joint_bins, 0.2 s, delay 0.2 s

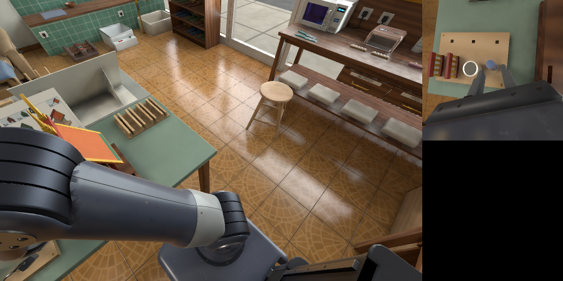R joints -57 41 90 -42 30 72, 415 419 79, 50 17 -85, 32 -95 0, 37. Torso joints 466. Base. Camera -6 102 684, 43 -43 -79, -70 -71 0

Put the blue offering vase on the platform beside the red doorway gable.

130 133 125 126 126 130 86 128 128 128 128
